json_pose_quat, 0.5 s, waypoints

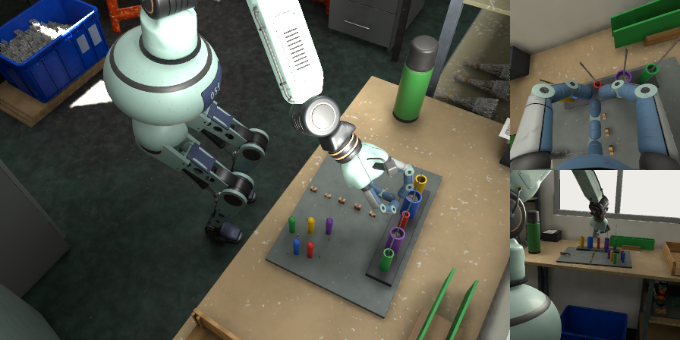R 576 -360 121, 72 -12 -68, -64 -51 -58, 14, tips 0 -15 133, 13 7 133, -13 8 132. Base. Camera 498 -890 905, -23 55 -80, 96 28 -8
{"arm": {"position": [0.576, -0.360, 0.121], "rotation": [0.144, -0.786, 0.473, -0.370], "gripper": 0.014, "thumb": [0.000, -0.015, 0.133], "index": [0.013, 0.007, 0.133], "middle": [-0.013, 0.008, 0.132]}, "base": [0.000, 0.000, 0.000]}

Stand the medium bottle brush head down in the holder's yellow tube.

{"arm": {"position": [0.543, -0.346, 0.126], "rotation": [0.025, -0.932, 0.107, -0.346]}}
